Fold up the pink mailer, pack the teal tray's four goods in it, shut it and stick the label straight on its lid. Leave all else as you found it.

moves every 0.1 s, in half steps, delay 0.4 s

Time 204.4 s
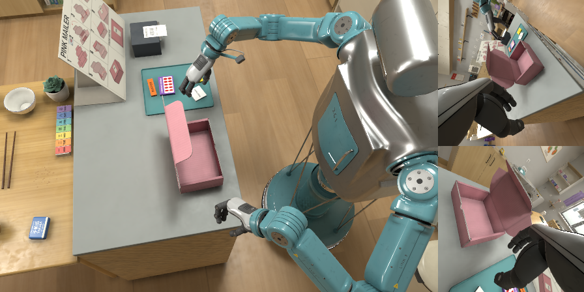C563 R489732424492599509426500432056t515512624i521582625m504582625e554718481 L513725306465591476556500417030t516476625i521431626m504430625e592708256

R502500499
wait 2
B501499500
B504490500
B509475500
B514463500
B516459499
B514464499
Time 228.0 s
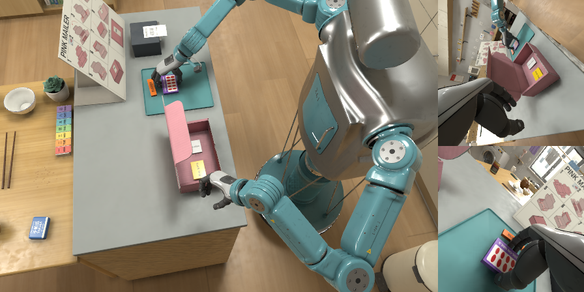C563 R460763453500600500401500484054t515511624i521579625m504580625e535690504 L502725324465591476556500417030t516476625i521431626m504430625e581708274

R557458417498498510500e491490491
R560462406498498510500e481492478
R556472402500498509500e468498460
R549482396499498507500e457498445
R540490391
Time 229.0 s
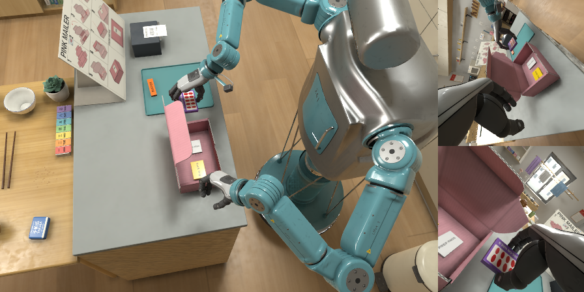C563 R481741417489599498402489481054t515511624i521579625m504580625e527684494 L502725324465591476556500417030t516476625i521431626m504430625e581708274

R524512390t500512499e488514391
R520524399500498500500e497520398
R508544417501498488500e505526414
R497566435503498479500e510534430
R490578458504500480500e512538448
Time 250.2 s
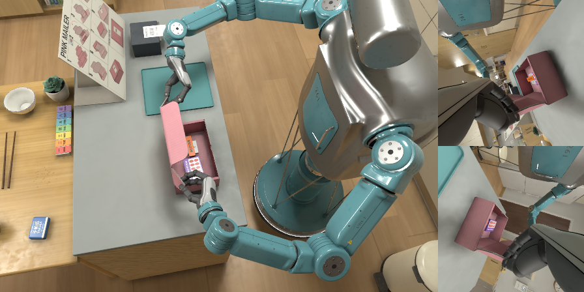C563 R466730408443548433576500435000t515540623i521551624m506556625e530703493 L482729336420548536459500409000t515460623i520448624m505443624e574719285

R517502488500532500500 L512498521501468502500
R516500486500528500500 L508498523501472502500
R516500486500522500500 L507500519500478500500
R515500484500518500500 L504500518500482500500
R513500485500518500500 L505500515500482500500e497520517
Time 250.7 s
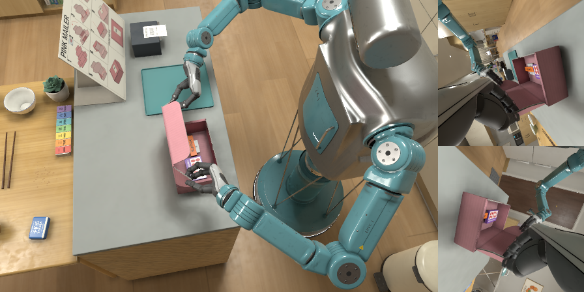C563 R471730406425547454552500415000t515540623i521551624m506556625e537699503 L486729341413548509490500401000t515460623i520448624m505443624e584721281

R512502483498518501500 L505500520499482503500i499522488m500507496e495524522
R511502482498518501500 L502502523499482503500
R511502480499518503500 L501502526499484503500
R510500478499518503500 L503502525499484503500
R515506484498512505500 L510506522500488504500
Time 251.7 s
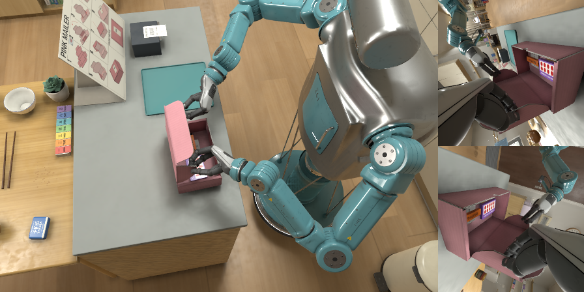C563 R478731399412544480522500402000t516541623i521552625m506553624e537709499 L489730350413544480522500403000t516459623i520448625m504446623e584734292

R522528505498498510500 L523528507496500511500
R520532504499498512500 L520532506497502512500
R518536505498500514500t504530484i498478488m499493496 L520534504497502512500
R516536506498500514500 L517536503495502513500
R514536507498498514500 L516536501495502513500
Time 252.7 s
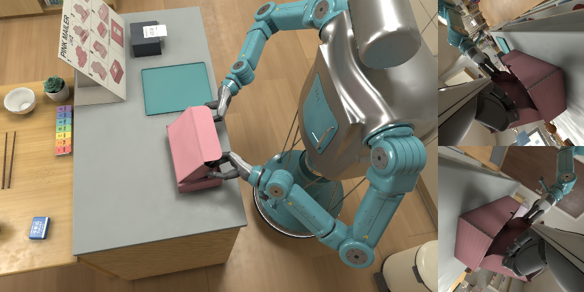C563 R489743401405520477524500403000t516540623i521552625m504552623e555727501 L500742352404520480521500402000t515459622i522448625m504446622e606743296

Rt504527487i498480489m500495498
Rt502513495i499491496m500498499
Rt500499500i500501500m501500500
Ri500501500m500501500
Rt500499500i500502500m500502500
Rt500499500i500502500m500502500
Rt501497500i500504500m500504500
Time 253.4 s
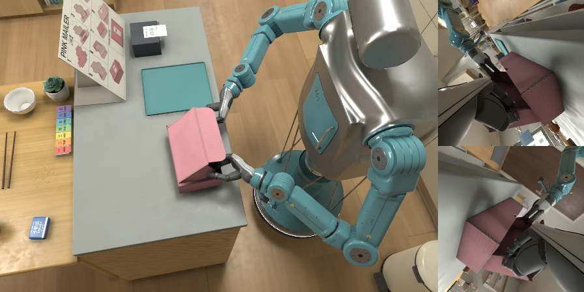C563 R490745402404516476524500403000t516540623i521552625m504553623e560731501 L501744352403517480520500402000t515459622i521448625m504446623e609744297

Rt500490500i500511500m500511501
Rt500482500i500517500m500516501
Rt500477500i500520501m500520502
Rt500480500i500519500m500519501
Rt500483501i500518500m500519501 Lt504473486i497525485m500503499
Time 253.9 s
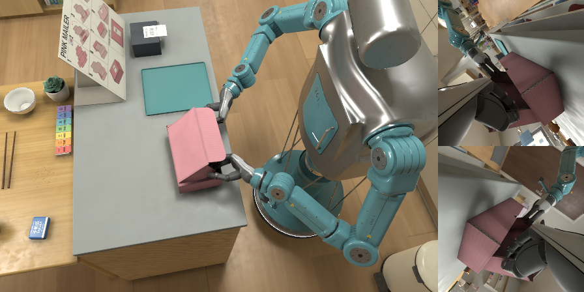C563 R490745402404517477524500403005t515536624i521555625m504555623e560731501 L501744352404517480520500402000t515459622i521448625m504446623e609744297

Rt500484500i500518499m500519500
Ri500513500
Rt500494500
hold
hold
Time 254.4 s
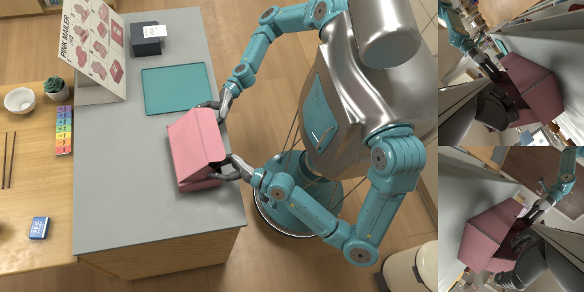C563 R490745402404517477524500403058t515509624i521582625m504582625e560731501 L501744352404517480520500402000t515459622i521448625m504446623e609744297

R518498505
R544494515501500497500
R560490521502500495500
R561490523502502495500 Lm501502500
R535488537505498482500
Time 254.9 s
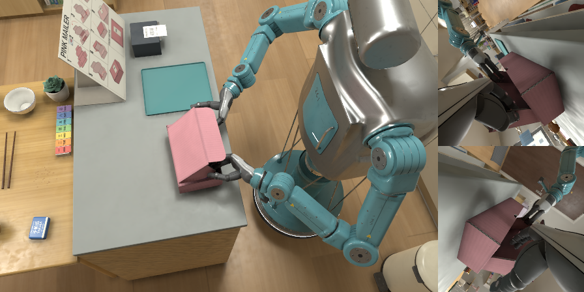C563 R490745402404517477524500403083t515498624i521595625m504595625e560731501 L501744352403517480520500402000t515459622i522448625m504446623e609744297

R498484563509494463500
R472480574512500450500
R464474561510516445500
R463468535510530445500
R462466513509538448500 Li497526484
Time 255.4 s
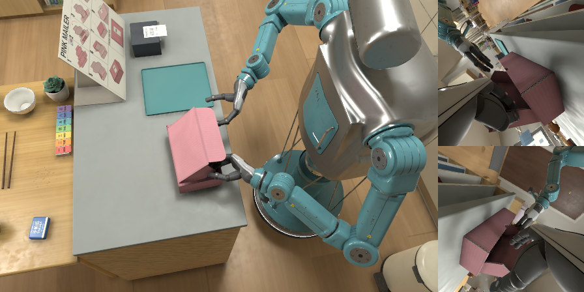C563 R502743409407528476525500403083t515498624i521595625m504596625e566726509 L501744352403517480520500402000t515459622i522448625m505446624e609744297

R463466501509540448500
R463466497509540448500
R463466495510540449500
R463466491510542449500
R471466485506542451500
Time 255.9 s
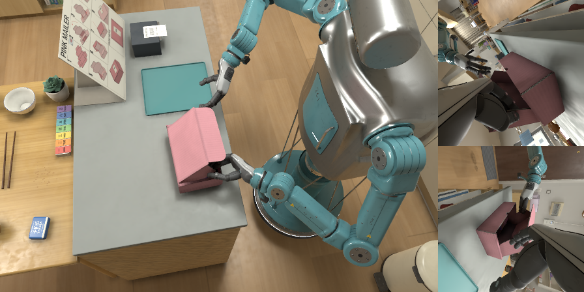C563 R494737421429570498503501400083t515498624i521595625m504596625e551704515 L501744352404517480520500402000t515459622i521448625m505446624e609744297

R481466478495546460500
R491466471482550471500
R499464465474552477500e481490473
R506464460470554483500e487496477
R509466456468556484500e488504475
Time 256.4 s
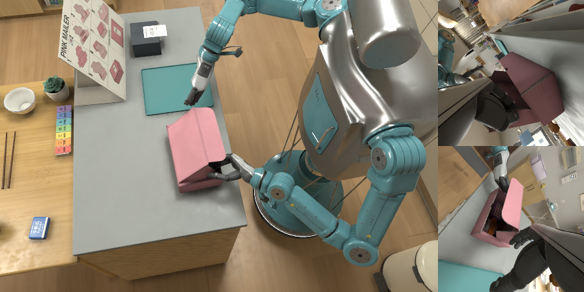C563 R487729419472593523469513406083t515498624i521595625m504596625e532700497 L501744352404517480520500402000t515459622i521448625m505446624e609744297

R511468453468556484500
R511470451468556484500
R511478442472552482500
R512492426477544478500
R512506406480536476500
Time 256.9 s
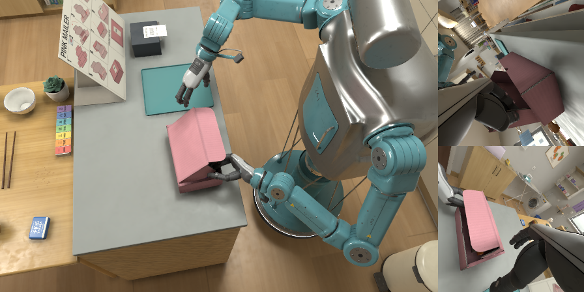C563 R489719408499600504429503430083t515498624i521595625m504596625e526699488 L501744352404517480520500402000t515459622i521448625m505446624e609744297

R511518394486528474500
R511526385488524473500
R511530380488524473500
R511526398489520476500e502506413
R507516444494510487500
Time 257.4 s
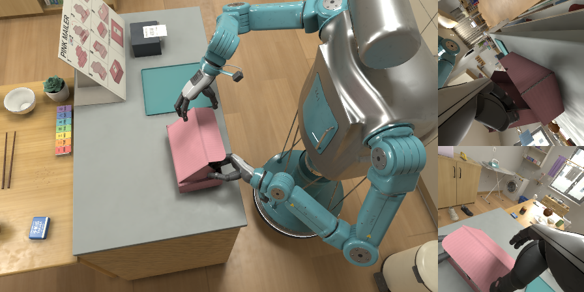C563 R492717387516597480407507464083t515498624i521595625m504596625e522702473 L501744352404517480520500402000t515459622i521448625m505446624e609744297

hold
hold
hold
Lt505474487i497527483
hold
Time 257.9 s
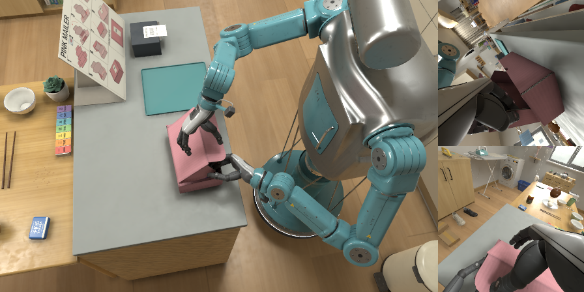C563 R496722364530590469405524478083t515498624i521595625m504596625e521704450 L501744352404517480520500402000t515459622i521448625m505446624e609744297

R498498501
hold
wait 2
R500522491
R501544482
R503554477
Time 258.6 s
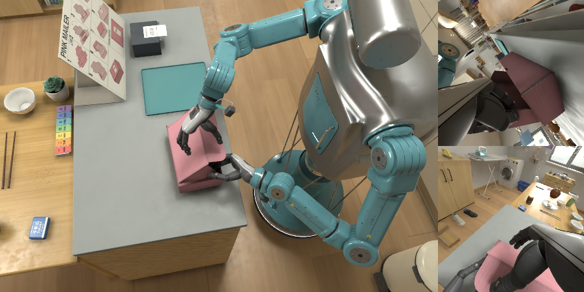C563 R495722364529590469405523477083t515498624i521595625m504596625e521704450 L501744352403517480520500402000t515459622i521448625m505446624e609744297

R503550477
R502532486498500501500
R501516497499500503500
R503506501498500505500
R503506501
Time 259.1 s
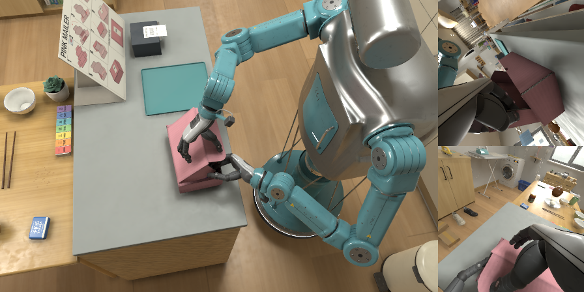C563 R496730361530590469405523477083t515498624i521595625m504596625e522707448 L501744352404517480520500402000t515459622i521448625m505446624e609744297

R500506500500500504500t499501500
R502506499
R503506501499500503500t499502500
R503506501499500503500
R503508501500500504500
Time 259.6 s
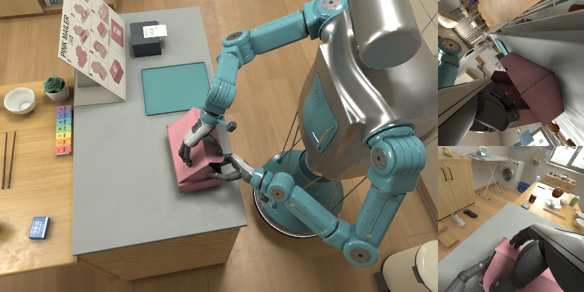C563 R496734360527591468405520477083t516497624i521595625m504596625e523710448 L501744352404518480520500402000t515459622i521448625m505446624e609744297

R503508501m499498501
hold
R500506500500500500500
Rt498501500
hold
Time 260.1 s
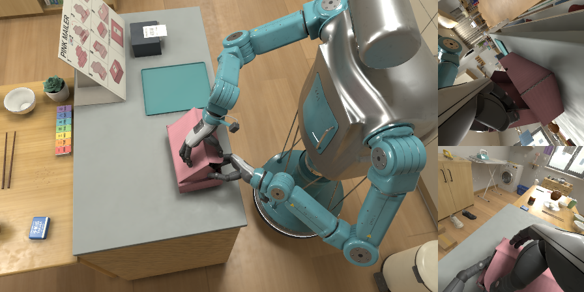C563 R497734360524591467404517477083t516498624i521595625m505597625e524711449 L501745352404518480520500402000t515459622i521448625m505446624e609744297

Rm499497500
hold
Lt502487495i498515493m500501500
Lt500501500i500501500m500501500
Li501499500m500499500
Lt501501500i503499500m500498500
Lt500501500i501498500m500497500
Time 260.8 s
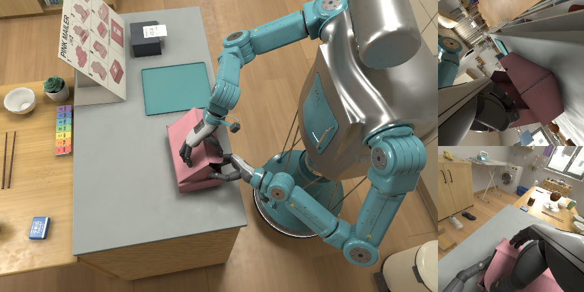C563 R496734360523592467404516477083t515498624i521595625m504596625e524711449 L501745352404518480520500402000t515459622i521448625m505446624e609744297

Rm500497500 Lt500502500i500498500m500497500
Lt500510501i500489500m500491501
Rt499502501m500496500 Lt500516501i500484500m500486501
Lt500519501i500481500m500484501
Lt500520501i500481500m500482500
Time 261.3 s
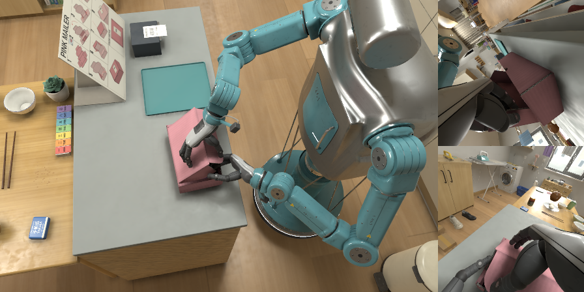C563 R496735359523592467404516477083t515498624i521595625m504596625e524711449 L501745352404518480520500402002t515462623i521445625m505443624e609744297

Lt500519500i500482500m500481500
Lt500519500i500482500m499480500
Rt500503500i500498500m500497500 Lt500518500i500483500m499474499
Rt500506501i500495501 Li500488500m499476497
Lm500482497
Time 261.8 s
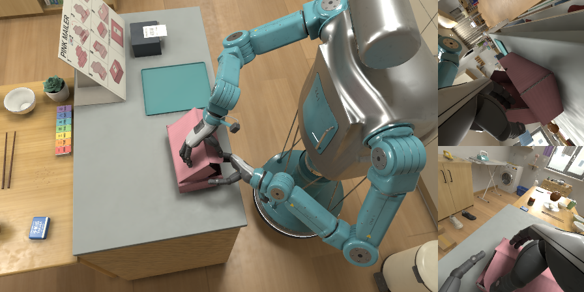C563 R496735360523592467404516477083t515498625i521595625m504596625e524711449 L501745352404518480520500402047t515484624i521421625m505422625e609744297

Lt500502500
L512498501m500498499
Rm500496500 L535496504501496497500m500502500
L553494506m499505501
L558494506502496495500m500508502
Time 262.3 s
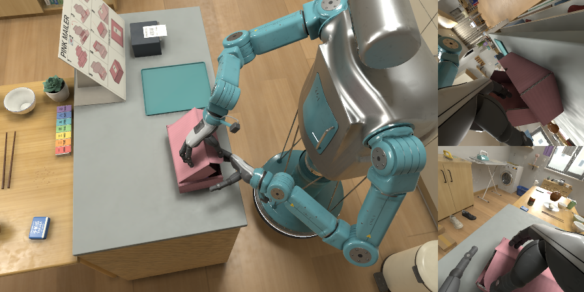C563 R497735360523592467404516477080t515499625i521591626m505596625e524711449 L501745352404518480520500402095t515505624i522401625m504389623e609744297

L545494479505496482500m500509502
L524494436509498463500m500508502
L504494417514494449500m500505501
L490492425521486449500e456446437
L479490446524476452500e449476475
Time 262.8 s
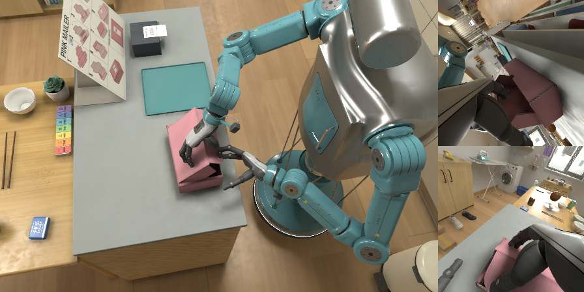C563 R497735360523592467404516477079t515500625i521590626m505596625e524712449 L512744353405522478523500403093t515506625i522401626m504394624e618744298

L472492462527470453500e436496501
L467492471528468454500
L465490476528468454500
L463490477526468455500
L463492477526468455500
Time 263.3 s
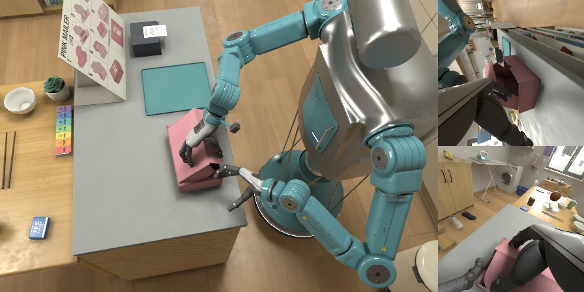C563 R496735360523592467404516477078t515500625i521590626m505596625e524712449 L512743335426563475536505407090t515506625i522401626m504400625e610732282

L463494477526468455500
L462496480527468457500
L458502484531470457500
L453510489537472461500
L451516494541472466500
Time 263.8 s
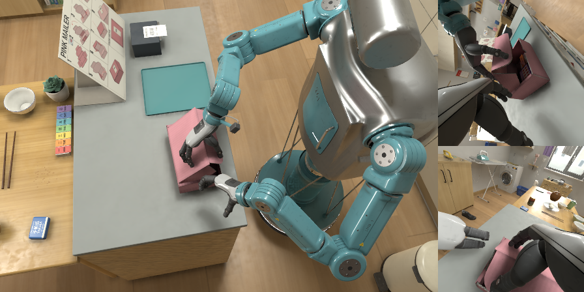C563 R496735360523592467404516477078t515500625i521590626m505596625e524711449 L504742329467592479564505423090t515506625i522401626m504400625e590731286

L450518496542474467500
L449522499542474467500
L450524501543474469500
L453526508543474469500
L458528519539476471500
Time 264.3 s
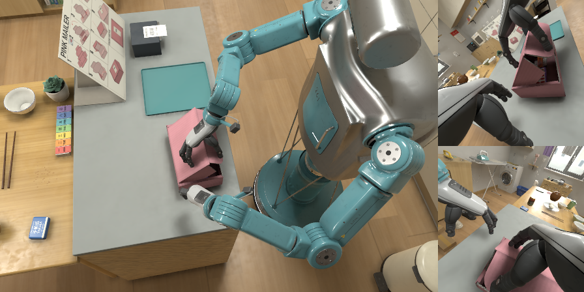C563 R496735360523592467404516477078t515500625i521590626m505596625e524711449 L494744327506599508583499444090t515506625i522401626m504400625e573727294

L467532544528482479500
L478536572513490490500
L487530568
L496516535498500501500
hold
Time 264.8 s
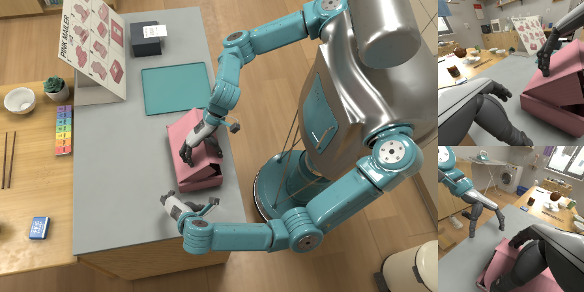C563 R496735360523592467404516477078t515500625i521590626m505596625e524711449 L482750332527584548592492462090t515506625i522401626m504400625e561723303

hold
hold
R500504500500500496500 L510504513
R500504500501500493500 L519506522
L516504517
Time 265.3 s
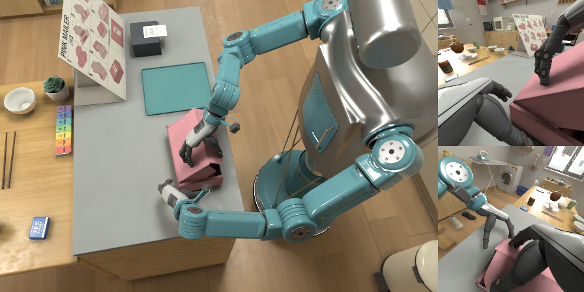C563 R496735360523592467404516477078t515500625i521590626m505596625e524711449 L480755343528582551593491464090t515506625i522401626m504400625e559725310

hold
R502504499501500497500
hold
hold
R503510501499500507500
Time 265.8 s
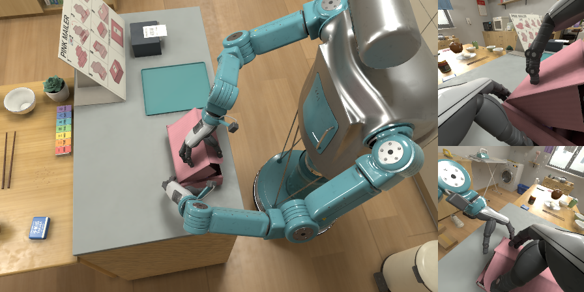C563 R496735360525591467404518477078t515501625i521590626m505596624e524711449 L483756346528582550593491464090t515506625i522401626m504400625e561728310

R504516500497500517500
R504518500496500520500
R503516501494500520500
R500514500494500520500
R498512501496500520500e505510515
R498510501495500518500e504508514
R496510502497500517500
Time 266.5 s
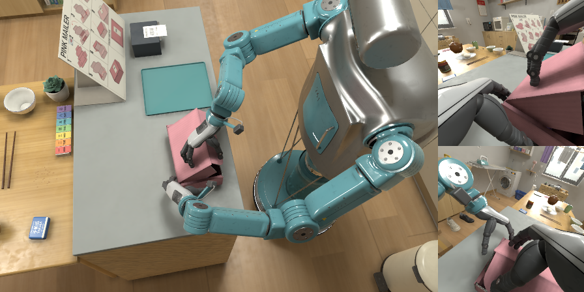C563 R497737360516593466403508476076t515501625i521590626m505593625e525714451 L483756346528582551593491464090t515506625i522401626m504400625e561728310

R496512500496500515500
R496514500497500512500
R496516500498500510500
R496518500498500510500
R497520499500502504500 Li499501500
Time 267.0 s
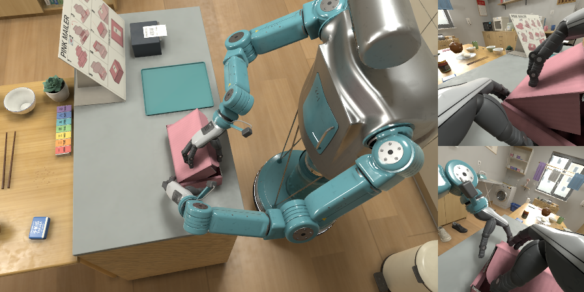C563 R496739360501592462403491476076t516501625i521590626m505592625e526717455 L483756346528582551593491464090t515506625i522400626m504400625e561728310

R498522501
R503522501502500495500
R506522504501500493500m499497501
R505518502501500493500t500503500
Rt500504500m499496501
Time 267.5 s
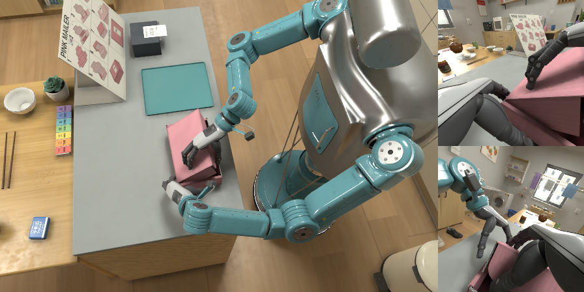C563 R495743359493591460404482477076t516501625i521590626m505593625e528720456 L483756346528582551593491464090t515506625i521400625m504400625e561728310

L498502501
Li501501500
R501512502
R508514503504502489500
R513518505505502482500
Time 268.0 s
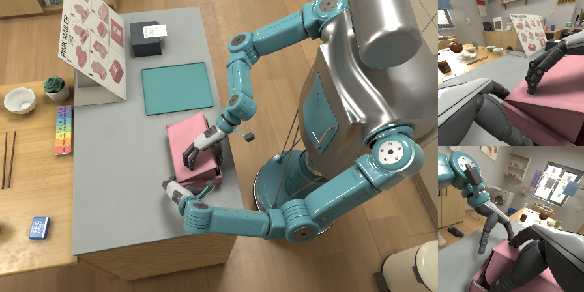C563 R496745360495591460404484477079t515500625i521591626m505596625e529721457 L483756346528582551593491464090t515506625i521401625m504400625e561728310

R515518504506502475500
R515522504508500470500 L500500500
R512526503509500467500
R510532502508500465500t500502500i499495500m497488502e494492487
R512536501509500472500t500503500i499494500
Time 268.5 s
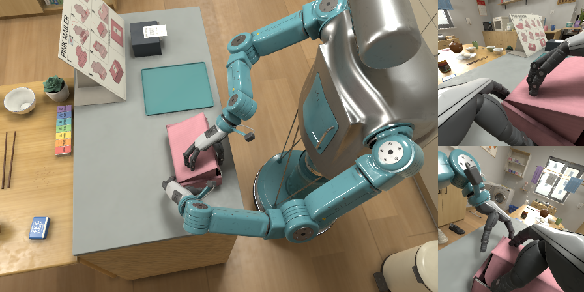C563 R498745360499592461403489477080t515502625i521593626m507601624e529721456 L483756346528582551593491464090t515506625i521401625m504400625e561728310

Rt500503500i499493500m496486503
R513540500t500504500i499492501m496485503
Rt500505500i499491501m496484503
Rt500506500i499490501
Rt500507500i499489501m496483503
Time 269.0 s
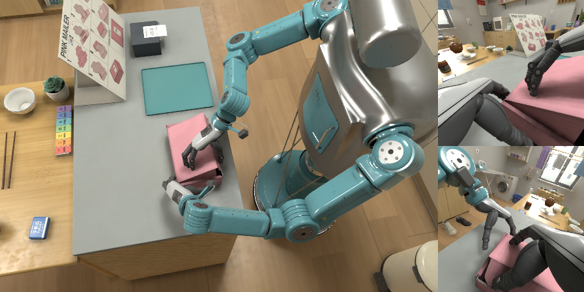C563 R498744360512592464403504478079t516506625i522595625m508605622e527718454 L483756346528582551593491464090t515506625i521401625m504400625e561728310

R512538501505498482500t500508500i499488501 Li500501501
R506530499505498487500t500509500i499487501m496482503
R499520498504498494500t500510500 Li500501501
R495510498504500498500t500512500i499487500m496482502
R492502497501500502500t500514500i499488500
R492502497499500503500t500516500m498485501
R496506500499500503500t501517499i499491500m499486500 Li500501500
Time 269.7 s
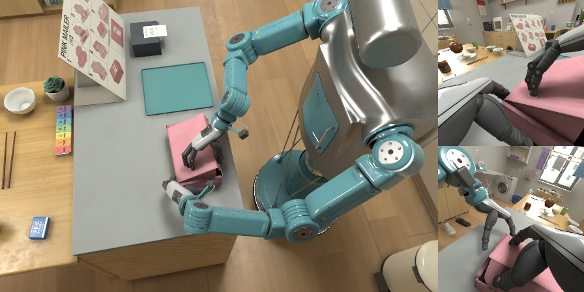C563 R498744360510593463403502478076t516507625i522592626m508603623e527718454 L483756346528582551593491464090t515506625i521400626m504400625e561729310

Rt501518498i500491499m499486500
Rt501519497i500491498m499486499
R500508500501500497500t501520496i500488498m499484499
R500508500t501522495i499486497m499481498 Li500501499
Rt501518496i499488498
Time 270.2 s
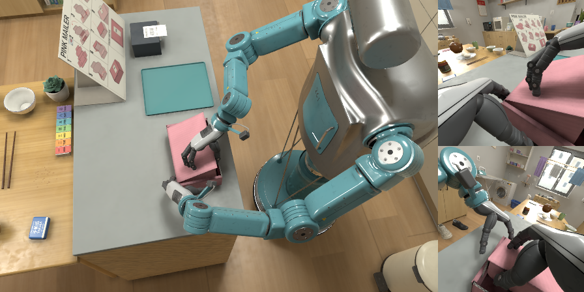C563 R496743360504593463403496477061t515511625i521581626m505593625e527718454 L483756346528582551593491464090t515506625i521401626m504400625e561729310

Rt500509499i499493499m499485499
Rt500503500i500497500m499487499
Rt500501500i500498500m499489499
Rt501500500i500501500m499491500
R501514502503500497500t500496500i500507500m499495500 Li500500501
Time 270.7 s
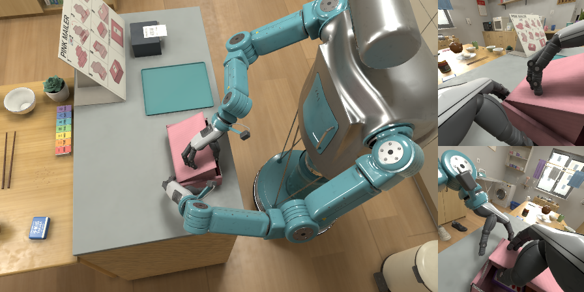C563 R496743359503592462403494477048t516520624i521576625m505589625e527718454 L483756346528582551593491464090t515506625i521401625m504400625e561728310

R506520504501502502500t500493500i500510500m499498500
R511524504500502504500t500495500i500509500
R513526505500500500500t500498500
R511522506m498495501
R508518503
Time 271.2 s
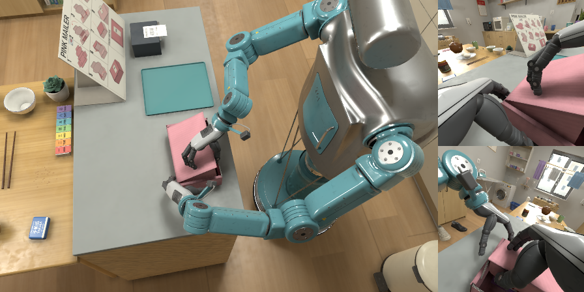C563 R496743359502593462403492477058t515511624i521579625m505588625e527718454 L483756346528582551593491464090t515506625i521400625m504400625e561728310

Rt501507500i500496500m499497500
Rt501514500i500491500m499494500
Rt501522499i500487500m499492500
Rt501522499i500489500
Rt501517499i500495500m499490500
